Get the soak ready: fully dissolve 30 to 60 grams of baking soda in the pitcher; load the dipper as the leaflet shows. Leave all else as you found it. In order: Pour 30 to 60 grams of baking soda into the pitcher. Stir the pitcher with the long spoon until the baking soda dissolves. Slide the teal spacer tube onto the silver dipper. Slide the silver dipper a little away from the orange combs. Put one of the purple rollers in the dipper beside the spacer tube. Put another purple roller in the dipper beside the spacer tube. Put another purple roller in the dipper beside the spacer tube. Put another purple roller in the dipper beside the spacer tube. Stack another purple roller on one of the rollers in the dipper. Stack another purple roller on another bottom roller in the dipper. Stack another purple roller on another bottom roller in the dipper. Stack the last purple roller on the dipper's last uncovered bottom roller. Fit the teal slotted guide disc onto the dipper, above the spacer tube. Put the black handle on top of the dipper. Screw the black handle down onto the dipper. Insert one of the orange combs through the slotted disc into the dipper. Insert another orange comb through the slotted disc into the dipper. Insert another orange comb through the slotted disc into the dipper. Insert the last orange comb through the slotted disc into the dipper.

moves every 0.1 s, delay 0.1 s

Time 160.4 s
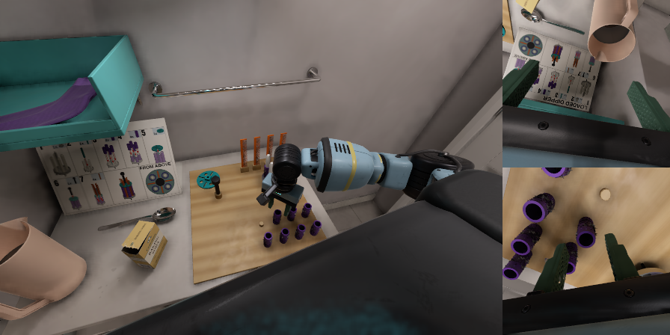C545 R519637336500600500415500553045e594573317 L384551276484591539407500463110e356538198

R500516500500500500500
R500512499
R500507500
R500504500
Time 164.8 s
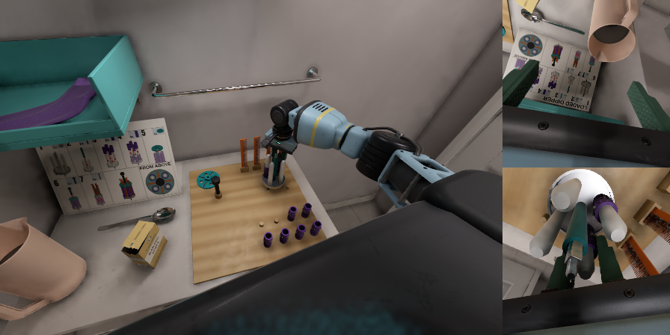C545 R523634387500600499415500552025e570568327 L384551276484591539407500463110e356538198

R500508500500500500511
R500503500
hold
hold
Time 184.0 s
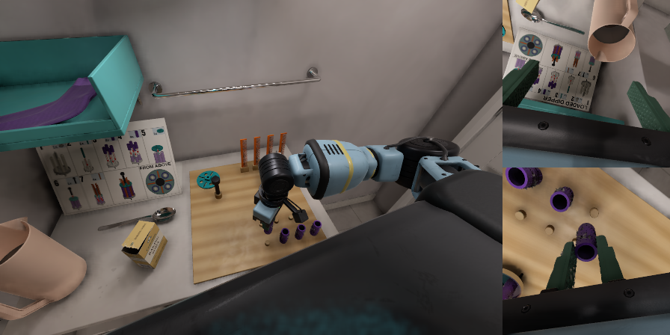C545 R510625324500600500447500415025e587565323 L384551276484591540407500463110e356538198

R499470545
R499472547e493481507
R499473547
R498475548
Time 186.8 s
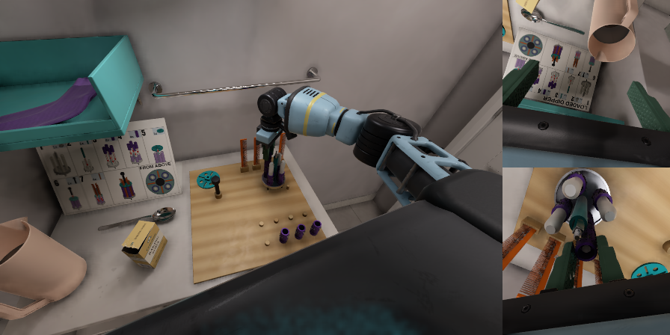C545 R513621385500600500447500415036e567559330 L384551277484591540407500463110e356538198

hold
hold
hold
R497487494500504500500
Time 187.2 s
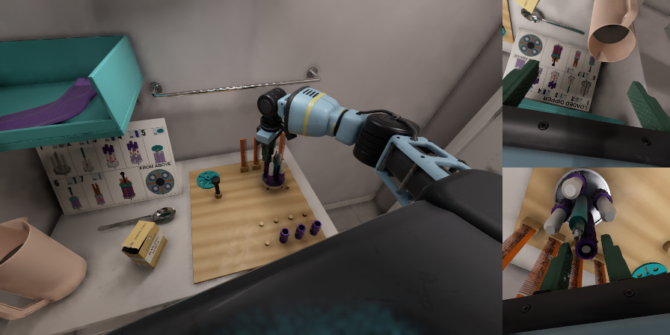C545 R512621385500600500447500415036e567559330 L384551277484591539407500463110e356538198

R492476486500509500509
R485482476500516500500
R479497467500523500500e505501500
R478507462499527500500e504505499
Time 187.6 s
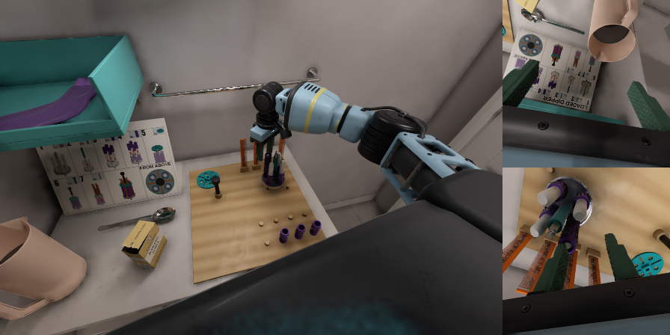C545 R508614377500600500433500426045e569557330 L384551277484591540407500463110e356538198

R481509459499529501500
R491511458500529501500
R503512457500529500500
R514513457499530500500
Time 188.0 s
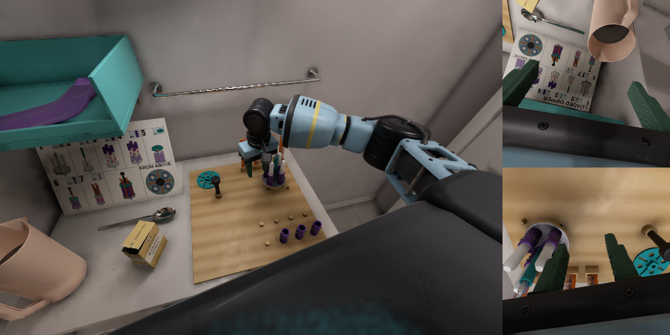C545 R502618359500600501408500461045e572560329 L384551276485591540407500463110e356538198

R521513457499530500500
R524513458499529500500e532507487
R524513458499529501500e531505486
R524513457500529500500
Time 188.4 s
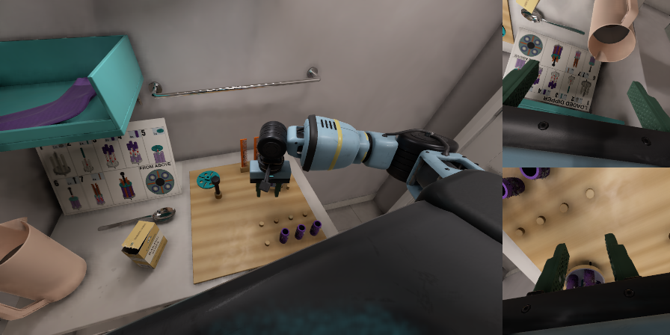C545 R511624340500600500400500504045e585565324 L384551276485591540407500463110e356538198

R524514458500529500500
R521515463499526500500
R517516470499521500500
R511514481500514500500
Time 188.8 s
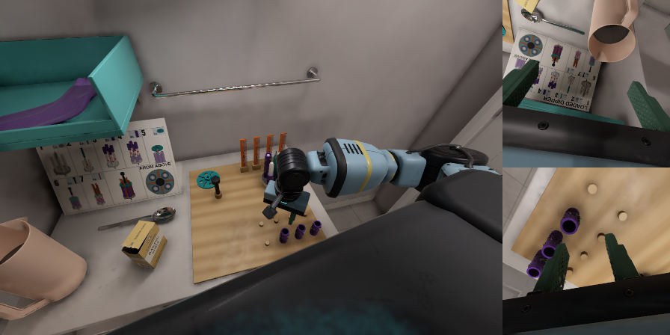C545 R521630323500600500410500544045e597568317 L384551277485591540407500463110e356538198

R506511490500507500500
R502506496
R500502499
hold
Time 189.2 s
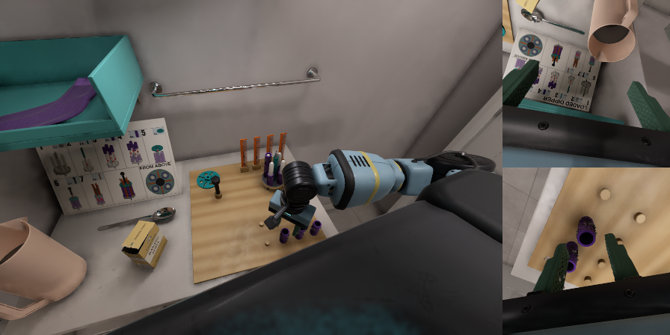C545 R523634319500600500415500552045e600570314 L384551277485591539407500463110e356538198

hold
R500508500
R500515500500501500500
R500518500
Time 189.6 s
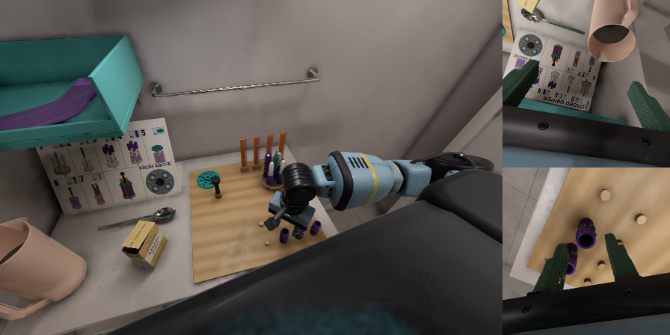C545 R523636319500600500415500552045e600571314 L384551277484591540407500463110e356538198

R500516501
R500512500
R500508500
hold
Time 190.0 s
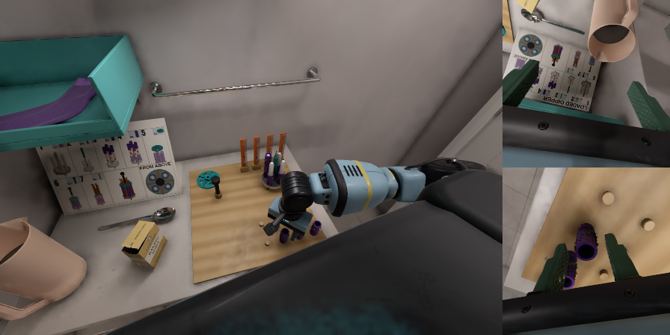C545 R523643319500600500415500553045e599574313 L384551277484591539407500463110e356538198

hold
R500500500500500500476
hold
hold
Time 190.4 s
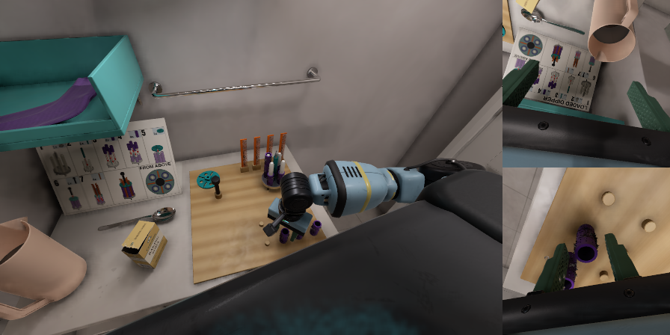C545 R523643319500600500415500553031e599574313 L384551277484591540407500463110e356538198

hold
R500496501
R501480503e502488504
R502463507500500500495
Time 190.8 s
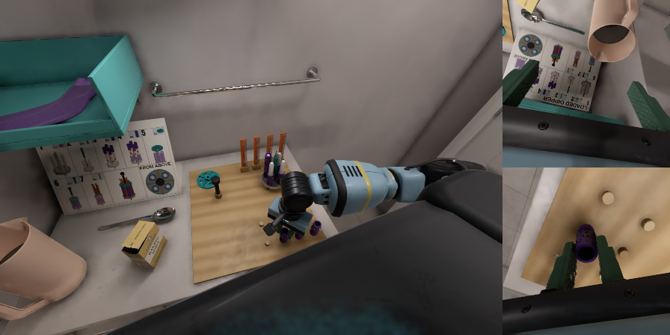C545 R523639319500600500415500553026e600572314 L384551277484591539407500463110e356538198

R505460517
R508466526
R510471535
R511473540
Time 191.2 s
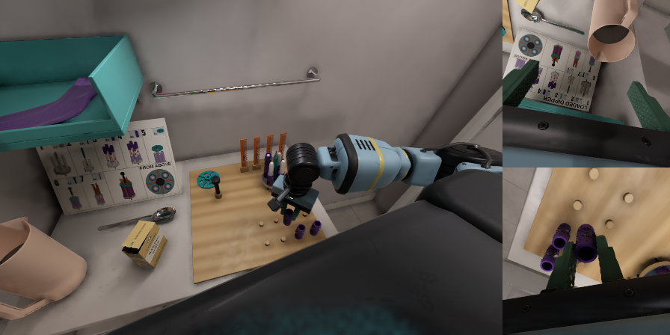C545 R526624330500600500415500553025e602564315 L384551277485591539407500463110e356538198

R512474542
R512475542500500500500
R511476542
R508478543
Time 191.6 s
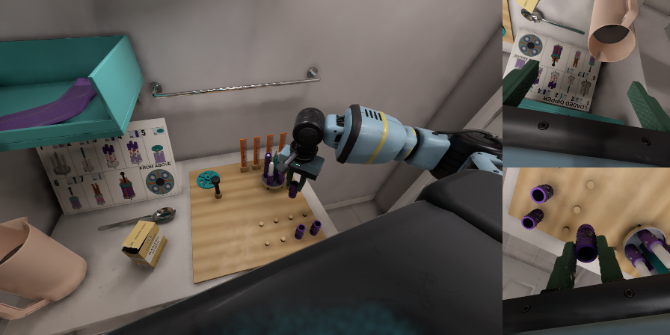C545 R531614346500600499415500553025e602560316 L384551277484591539407500463110e356538198

R503482545e485490512
R498485546
R494488548
R492490548
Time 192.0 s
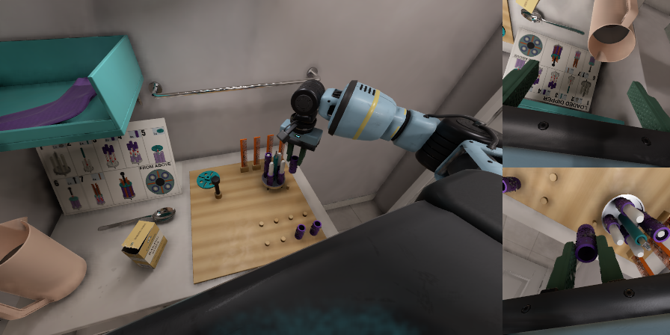C545 R531606369500600499415500553025e593556323 L384551276484591539407500463110e356538198

R491492547
R490493544
R489496532
R489500518
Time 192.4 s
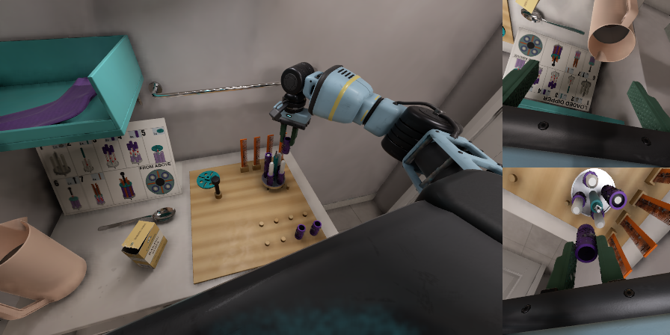C545 R527603387500600499415500553025e577553329 L384551276484591539407500463110e356538198

R490504504
R493505496
R497503496
hold
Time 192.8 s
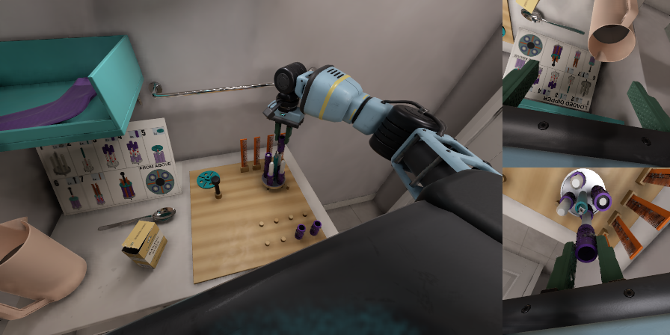C545 R524604387500600500415500553025e575554330 L384551277484591539407500463110e356538198

hold
R500501500
hold
R500500500
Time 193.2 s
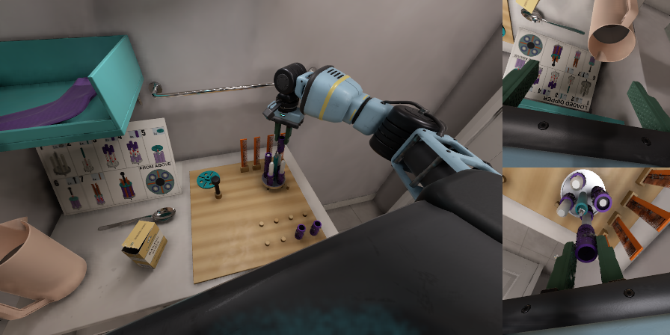C545 R524604387500600500415500553025e575554330 L384551277485591539407500463110e356538198

R499503500
R499510500
R499518500
R499523500e499507499
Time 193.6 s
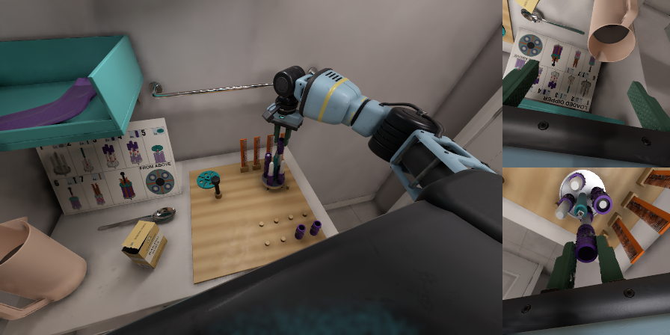C545 R523609387500600500415500553025e574556329 L384551277485591539407500463110e356538198

R499526500e499507499
R500526500
R500522499
R500514500
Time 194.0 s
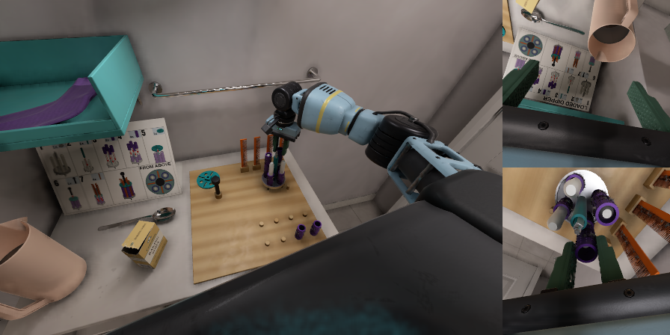C545 R523619387500600500415500553025e574560329 L384551276485591539407500463110e356538198

R500507500500500500511
hold
hold
hold
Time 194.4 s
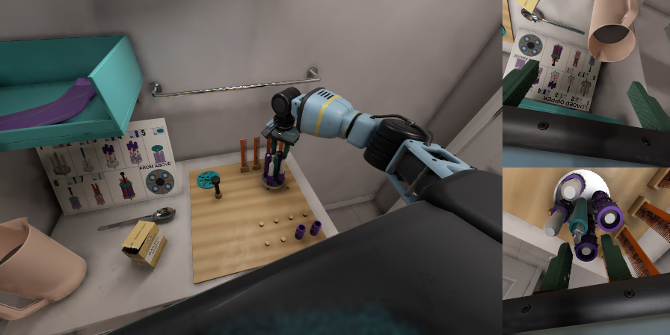C545 R523621387500600500415500553036e573561329 L384551276484591540407500463110e356538198

hold
hold
R501479499
R503461495500500500509
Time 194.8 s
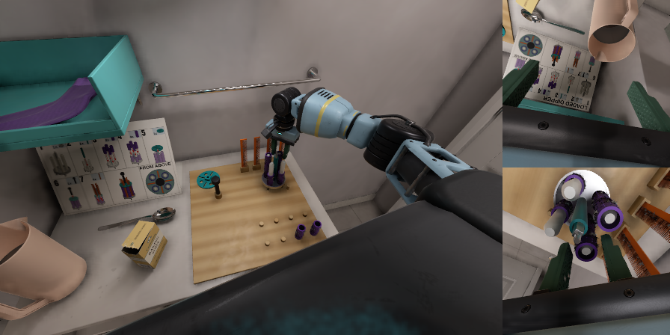C545 R523620387500600499415501553036e573561328 L384551276485591539407500463110e356538198

R509462487
R516476477
R522489468
R524499460e544499483
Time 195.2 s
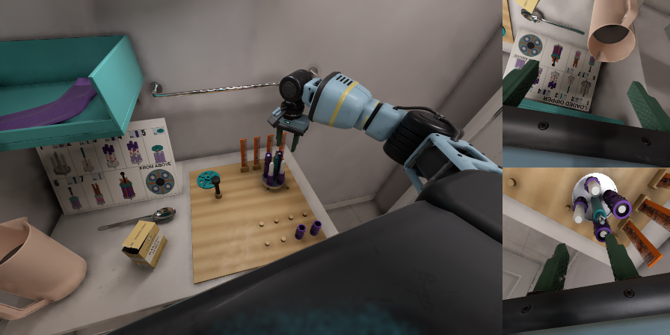C545 R530606378500600500415500553045e587556326 L384551276485591539407500463110e356538198

R519508456e540500481
R512514455
R506519454
R502524453
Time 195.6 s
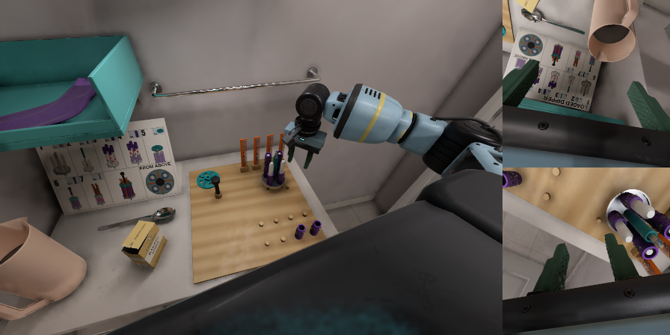C545 R536611358500600500415500553045e602557318 L384551277485591540407500463110e356538198

R500525454
R501525454
R501525454
R500524455
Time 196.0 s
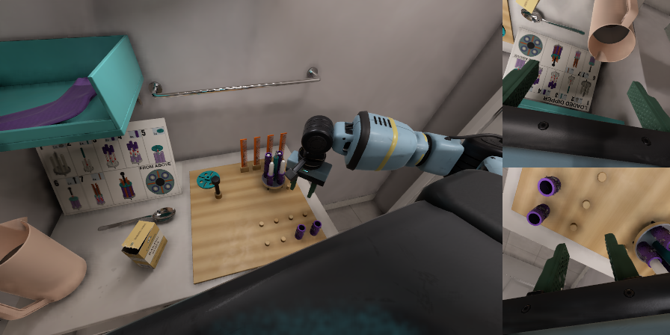C545 R536622337500600500415500553045e609561311 L384551276485591539407500463110e356538198

R500525460
R500524467
R500519479e503504496
R501514489e501502499
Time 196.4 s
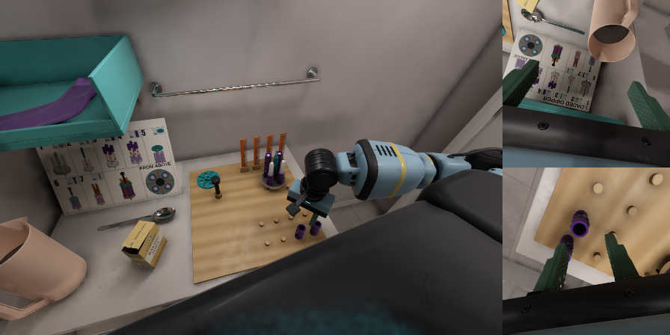C545 R536632323500600500415500553045e611564308 L384551277484591540407500463110e356538198

R500507496
R500503499
hold
hold
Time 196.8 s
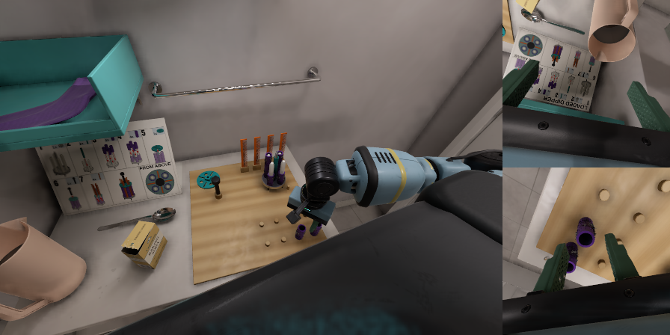C545 R536633322500600500415500553045e611564308 L384550276484591540407500463110e356538197

R501508500500499500500
R501516500
R501518500
R500515500501500500500
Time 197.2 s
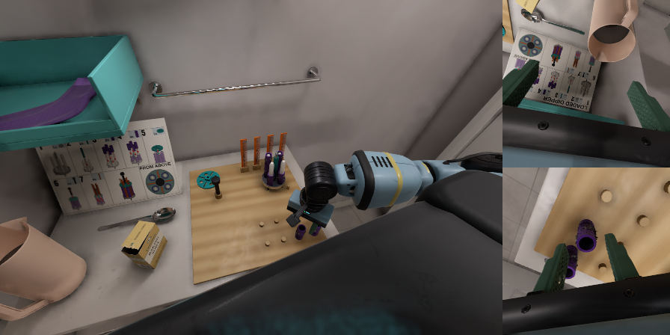C545 R537639322500600500415500552045e611566308 L384551276485591539407500463110e356538197

R500512500
R500508500
hold
R500501500
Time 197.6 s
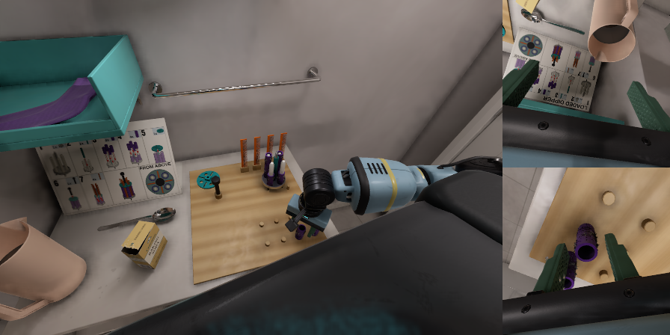C545 R537642322500600500415500552045e610568307 L384551276484591539407500463110e356538197

R500500500500500500476
hold
hold
hold
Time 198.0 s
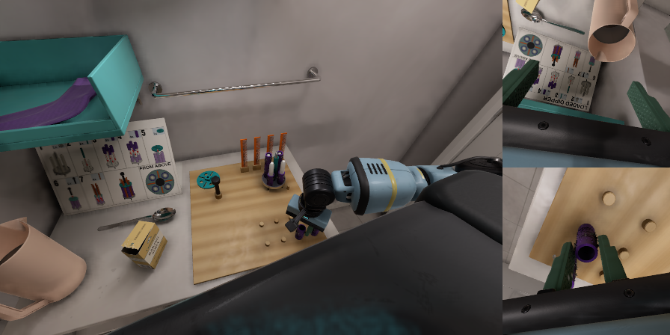C545 R537643322500600500415500552026e610568307 L384551276484591540407500463110e356538197

R500497501
R499480503
R496463507500500500495
R491460516
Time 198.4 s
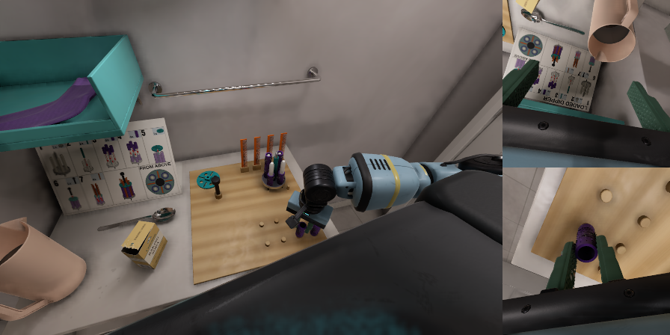C545 R536634323500600501415500552025e611565308 L384551276484591540407500463110e356538197

R487466524
R483471532e481492517
R480474538e477493519
R479475540e474495520
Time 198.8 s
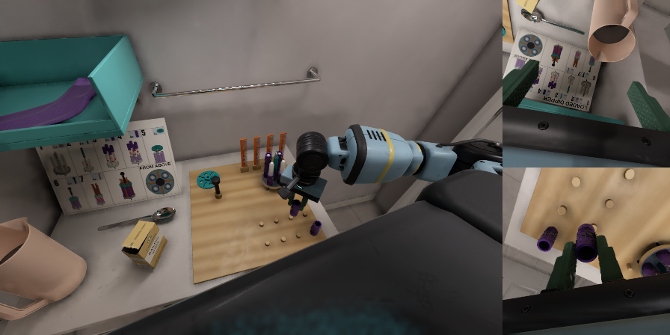C545 R529621337500600500415500552025e603562315 L384551277484590540407500463110e356538198

R479477539e473495519
R479476540
R479475540
R480477539
